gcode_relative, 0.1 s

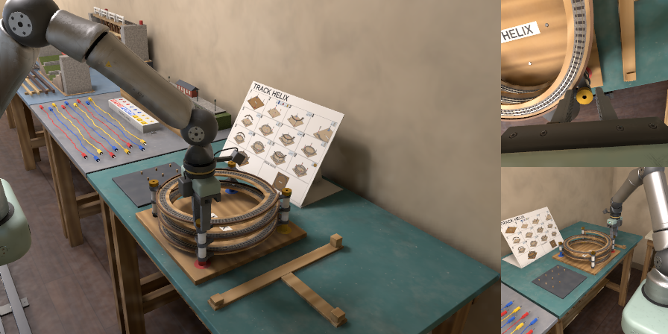R 449 -353 137, 0 0 -100, -13 -99 0, 34. Base. Camera 36 -1085 691, 54 72 -45, 81 -59 3

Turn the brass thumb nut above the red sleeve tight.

G91 G1 X0.3 Y0.3 Z0.3 A0.0 B0.0 C12.0 S33.8
